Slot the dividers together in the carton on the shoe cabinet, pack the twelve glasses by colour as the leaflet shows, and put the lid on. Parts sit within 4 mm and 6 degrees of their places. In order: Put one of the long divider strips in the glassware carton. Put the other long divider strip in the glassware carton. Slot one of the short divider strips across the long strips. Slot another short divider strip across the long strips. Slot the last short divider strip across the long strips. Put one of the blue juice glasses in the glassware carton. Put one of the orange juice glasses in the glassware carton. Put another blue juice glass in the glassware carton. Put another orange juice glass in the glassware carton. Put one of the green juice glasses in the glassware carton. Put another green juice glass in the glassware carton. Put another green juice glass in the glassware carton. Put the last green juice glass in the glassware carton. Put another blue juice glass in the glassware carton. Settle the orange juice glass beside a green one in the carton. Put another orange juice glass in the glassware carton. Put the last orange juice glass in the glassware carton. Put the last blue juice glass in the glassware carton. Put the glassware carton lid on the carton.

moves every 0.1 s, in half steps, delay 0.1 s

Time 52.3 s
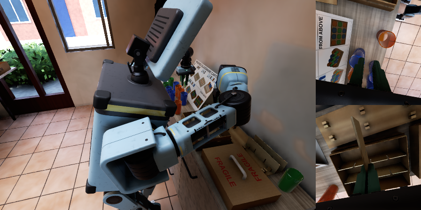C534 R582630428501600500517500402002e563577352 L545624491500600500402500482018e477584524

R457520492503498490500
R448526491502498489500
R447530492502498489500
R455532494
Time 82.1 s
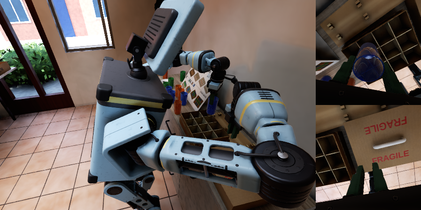C534 R577624369500600500518500402018e559574293 L578624435500600500443500418054e530576495

hold
R491506504500502500540 L503508500
R483514510500506500540 L506520501
R472526519501510502540 L507538500
R459538528501516502540 L507550500
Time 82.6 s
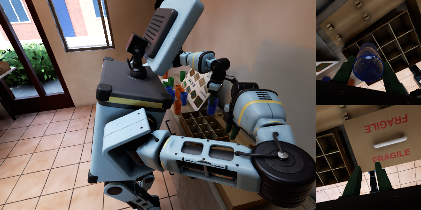C534 R574626370500600500515500401042e559575294 L579627435500600500443500418054e530579495

R444550535500520500532 L504556499
R436554541500522500500e518506537 L500550500
R439550538500522500500 L498552501
R448540531500518500500 L501556502
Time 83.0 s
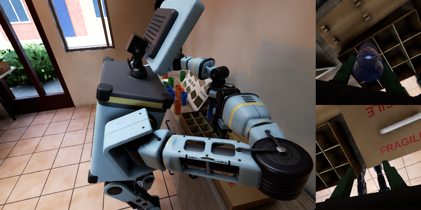C534 R562637377500600500500500400059e563577301 L579639435500600500443500418054e531585495

R466530521501512502500 L502560499
R480520513501508502500 L500558500
L499544498
R497502502 L500526500
